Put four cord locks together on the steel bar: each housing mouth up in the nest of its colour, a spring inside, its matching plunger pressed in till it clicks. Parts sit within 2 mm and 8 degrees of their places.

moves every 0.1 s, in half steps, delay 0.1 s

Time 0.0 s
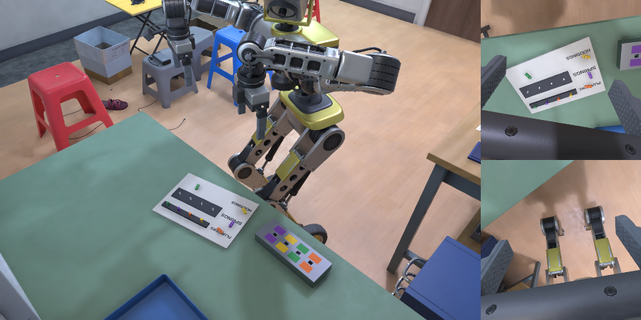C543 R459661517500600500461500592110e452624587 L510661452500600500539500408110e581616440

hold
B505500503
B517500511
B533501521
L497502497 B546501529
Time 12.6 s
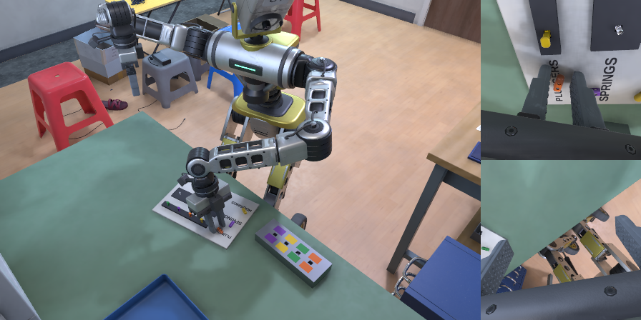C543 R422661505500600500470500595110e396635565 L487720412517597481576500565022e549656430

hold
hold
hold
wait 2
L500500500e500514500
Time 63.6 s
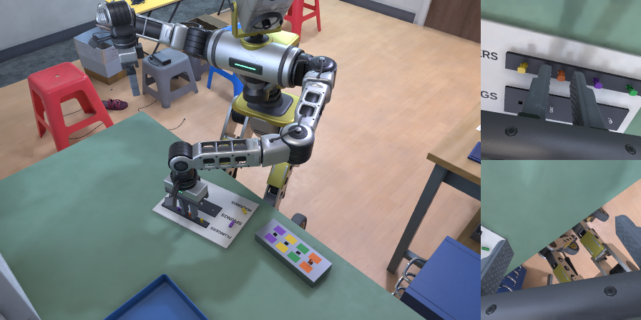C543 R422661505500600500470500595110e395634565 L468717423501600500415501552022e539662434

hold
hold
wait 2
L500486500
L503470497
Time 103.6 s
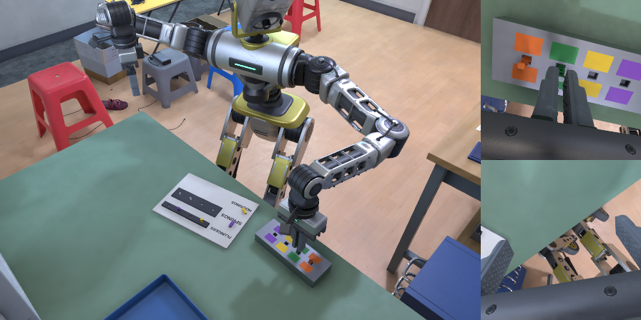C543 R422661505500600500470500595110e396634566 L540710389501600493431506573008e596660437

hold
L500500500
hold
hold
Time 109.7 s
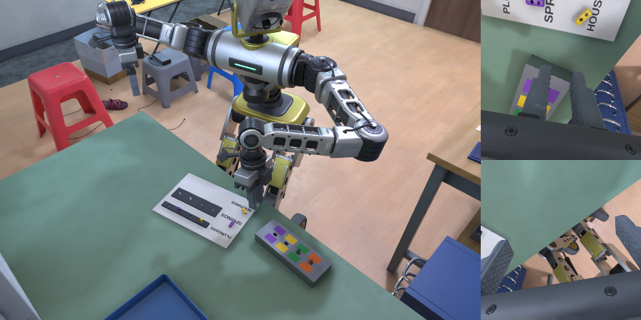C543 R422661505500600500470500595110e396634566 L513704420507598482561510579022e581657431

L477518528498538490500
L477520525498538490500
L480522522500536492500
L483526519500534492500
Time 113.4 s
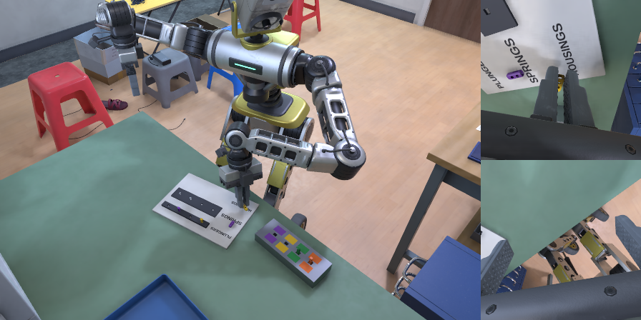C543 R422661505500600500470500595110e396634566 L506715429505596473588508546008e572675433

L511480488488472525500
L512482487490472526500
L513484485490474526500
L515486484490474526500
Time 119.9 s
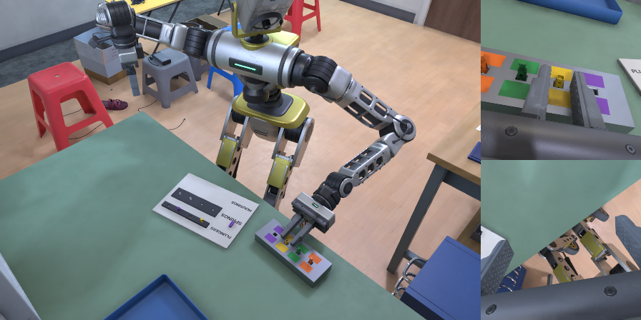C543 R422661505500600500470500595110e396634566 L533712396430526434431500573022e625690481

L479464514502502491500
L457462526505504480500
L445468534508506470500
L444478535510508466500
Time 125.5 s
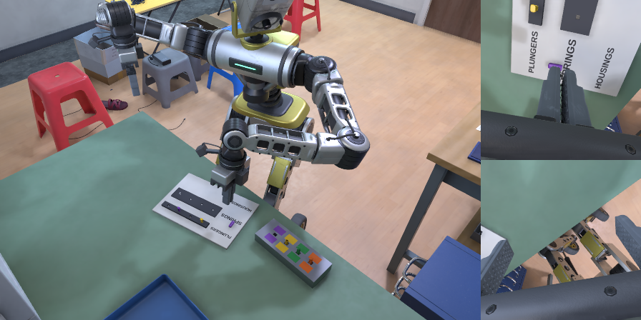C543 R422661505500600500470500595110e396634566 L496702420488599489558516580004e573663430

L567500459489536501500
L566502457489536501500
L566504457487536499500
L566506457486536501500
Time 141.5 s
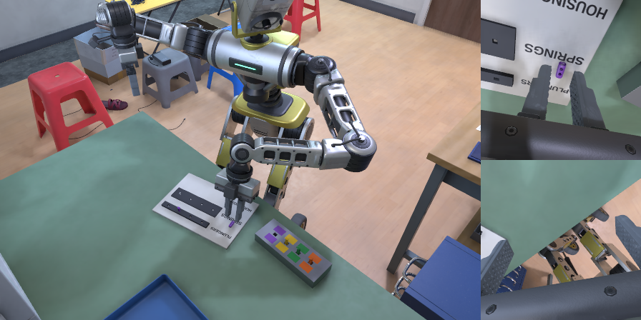C543 R422661505500600500470500595110e396634566 L498715418487597478587500451022e577666431

L501524499
L500526500
L500520500
L500510500e499494499
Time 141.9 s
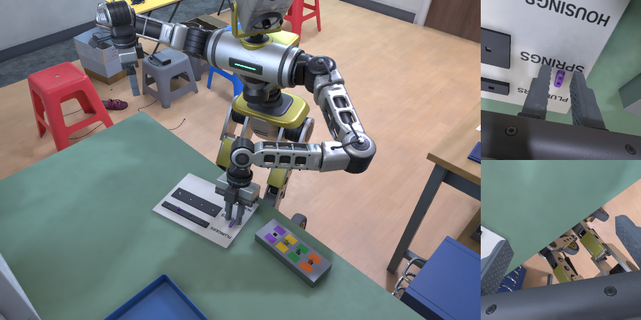C543 R422661505500600500470500595110e396634566 L498719418488597478587500451022e577668432

Le501492499
hold
L501500501500500500485
hold
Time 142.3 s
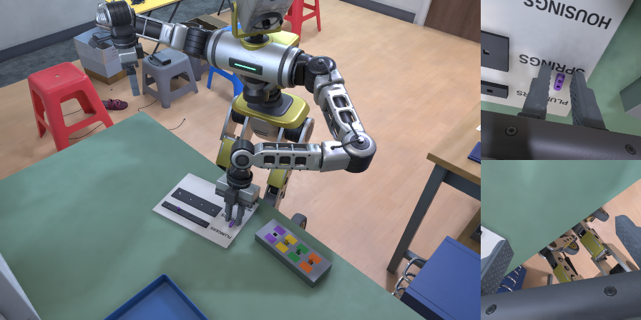C543 R422661505500600500470500595110e396634566 L498720418487597478587500451022e577667431

hold
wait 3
L500492500500496500500
L500482500500492503500
L500476500499484510500
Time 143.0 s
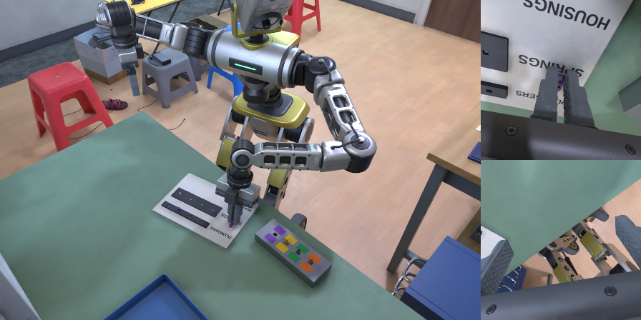C543 R422661505500600500470500595110e396634566 L498719418488597477588500452008e577667431

L501480499498476514500
L503482497497470519500
L504484496497468519500
L507484498498468520500
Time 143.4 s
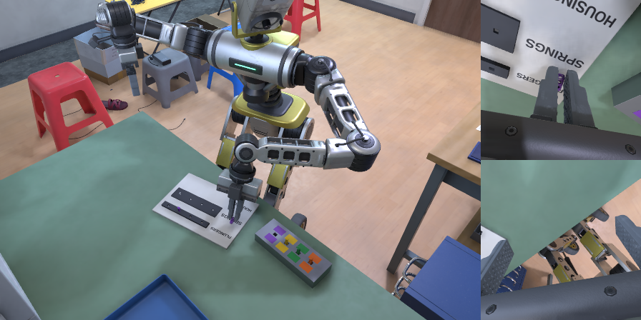C543 R422661505500600500470500595110e396634566 L498715417482595474594508467008e580667432

L507484498498468520500
L506484497500468521500
L507486495501468523500
L510488495501468523500
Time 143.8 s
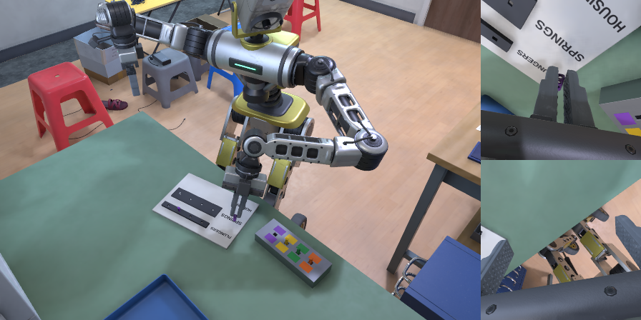C543 R422661505500600500470500595110e396634566 L500711417476591468597522490008e585667433

L510488495501468523500
L511488494501468523500
L511488494503470524500
L511488494504470525500
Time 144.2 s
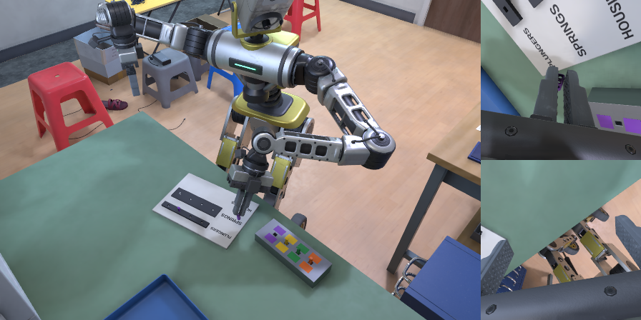C543 R422661505500600500470500595110e396634566 L502709416469587462591538513008e591668436

L511490494504470525500
L513490495504472525500
L514490494504472525500
L514492494506472527500
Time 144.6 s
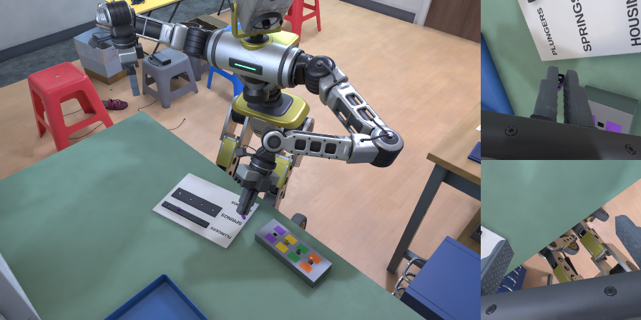C543 R422661505500600500470500595110e396634566 L504706414462582457578554533008e597669439

L512492492506472527500
L514494494506474527500
L514494494507474528500
L515496492508474529500
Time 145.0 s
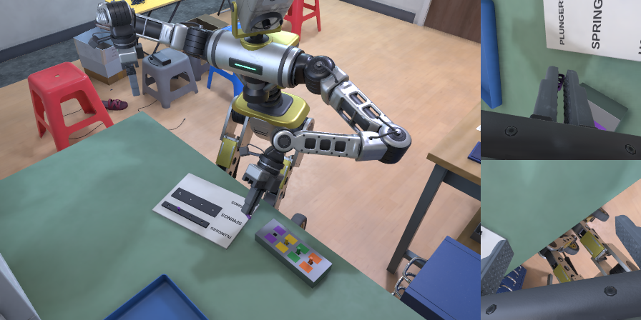C543 R422661505500600500470500595110e396634566 L507705413456575452557565550008e603669442

L515494492508474529500
L515496492508476529500
L515496492508476529500
L515496492508478529500
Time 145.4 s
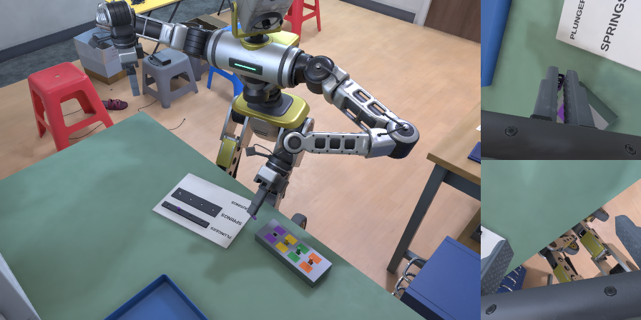C543 R422661505500600500470500595110e396634566 L510703411450568447531571562008e610669447

L514496494510478531500
L515498492510478531500
L515500492511478529500
L515498492513480531500
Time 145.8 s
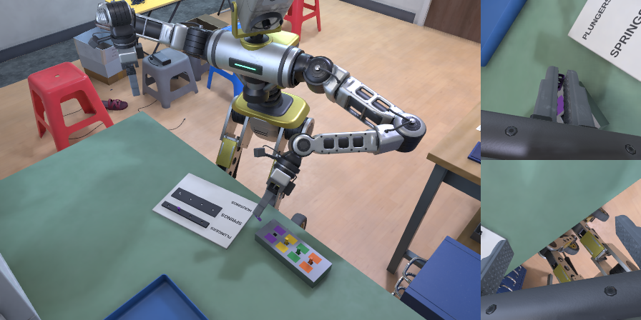C543 R422661505500600500470500595110e396634566 L514703410444561443504571571008e616667452

L515498492513482533500
L515500492511482532500
L515500492513482531500
L511500494511486524500
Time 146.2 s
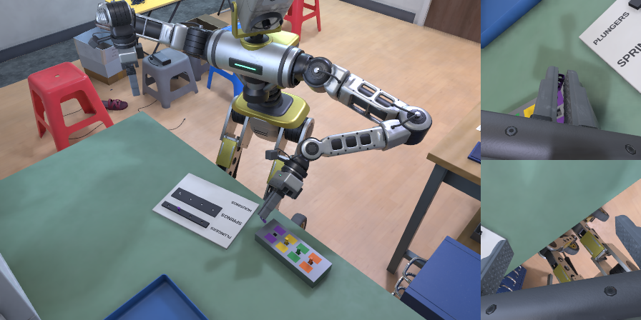C543 R422661505500600500470500595110e396634566 L517703408440552440478562576008e620665456

L508500497505492515500
L506500497503494511500
L504500498505494510500
L503502497505496510500e505514510
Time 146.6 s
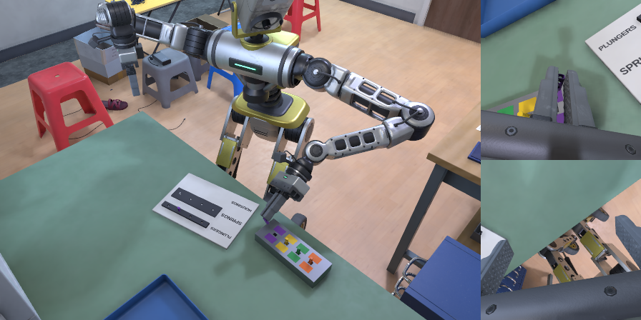C543 R422661505500600500470500595110e396634566 L519703407437547438465553577008e622663458

L504502498505496513500e504530517
L507504498506492514500e510536522
L510502495506492517500e508538527
L508500494508492518500e508542529
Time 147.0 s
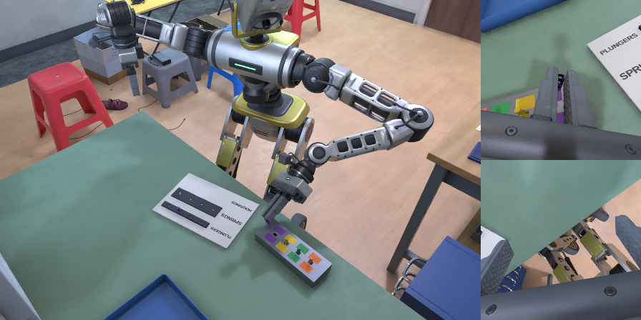C543 R422661505500600500470500595110e396634566 L520703407436544437457547577008e623668461

L511502494510490522500e507546534
L514504494513488528500e506552541
L515506492514488532500e502564551
L515506492514488535500e494572557
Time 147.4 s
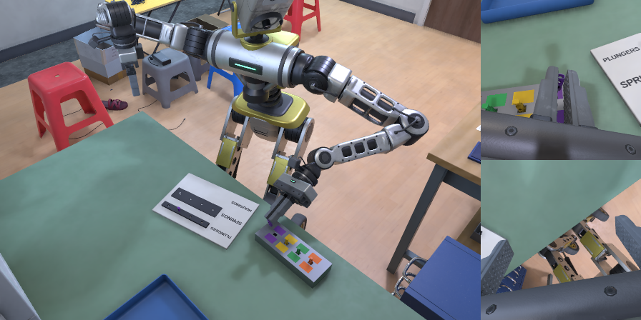C543 R422662505500600500470500595110e396634566 L522703406433538436445532577008e625677468

L514508494516488533500e490570556
L514510494513490531500e487560550
L511512494511492526500e488546540
L507514495508494518500e489532527
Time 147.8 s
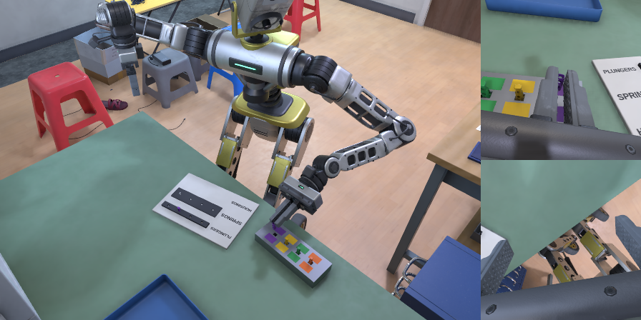C543 R422661505500600500470500595110e396634566 L525705404431529434433509574008e624691480

L504512498505498510500e491520516
hold
hold
hold
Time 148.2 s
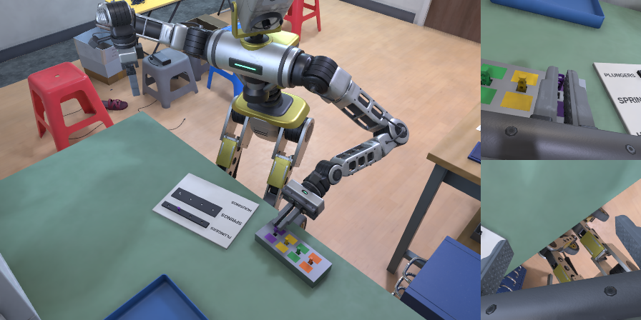C543 R422661505500600500470500595110e396634566 L526707403430525434431500573008e622696484

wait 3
L497498500
hold
L500500500
hold
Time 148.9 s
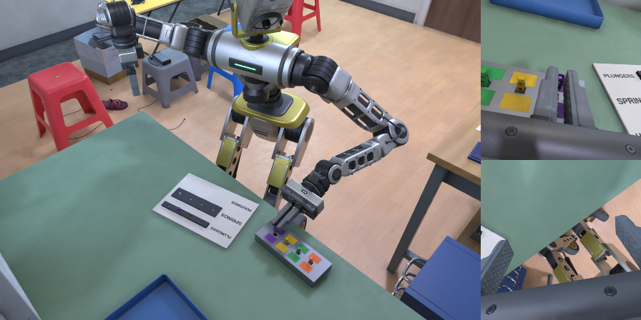C543 R422661505500600500470500595110e396634566 L526707403430525434431500573008e622696484

hold
L500508500
L500516500
L500518500e492516512
L500514500e489516512
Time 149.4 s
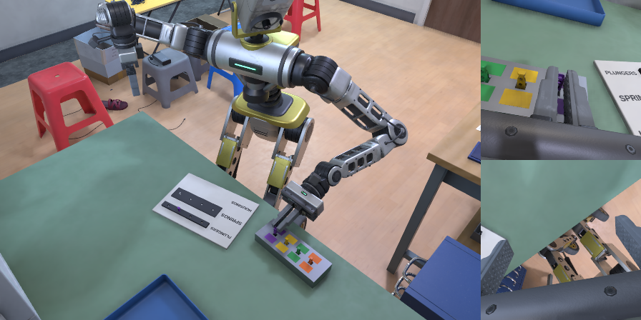C543 R422661505500600500470500595110e396634566 L526709403430526434431500573008e622697484

L500512500e492514509
L500512500e493510507
L500510500e493510507
Le495508506
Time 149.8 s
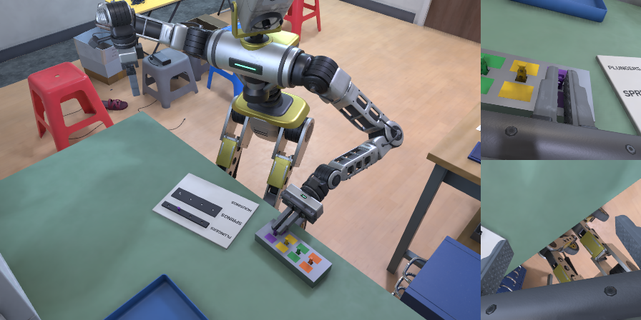C543 R422661505500600500470500595110e396634566 L526712403430525434431500573008e620700487

L500502500
hold
hold
L500500500500500500514
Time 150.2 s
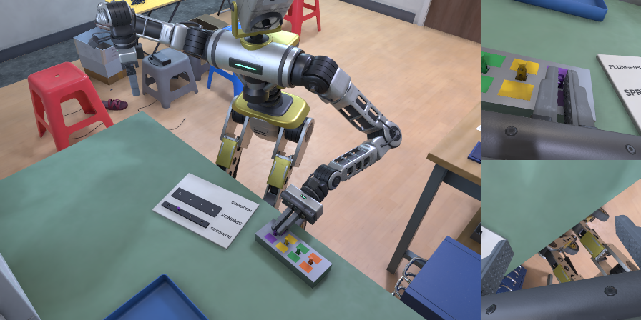C543 R422661505500600500470500595110e396634566 L526712403430525434431500573008e619701487

hold
hold
hold
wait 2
L500488500e497504503
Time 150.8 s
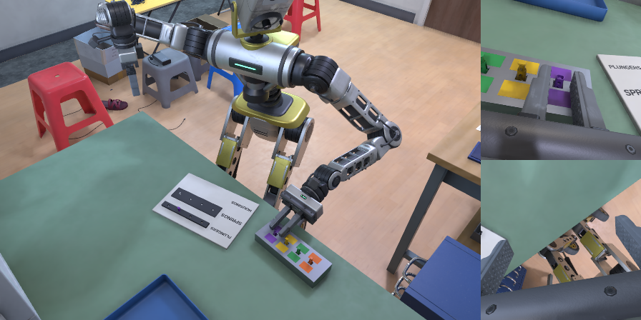C543 R422661505500600500470500595110e396634566 L526712403430525434431500573022e619701487

L497474503501500499500e493510502
L477464514508500494500
L456462525516498488500
L442468534523498483500
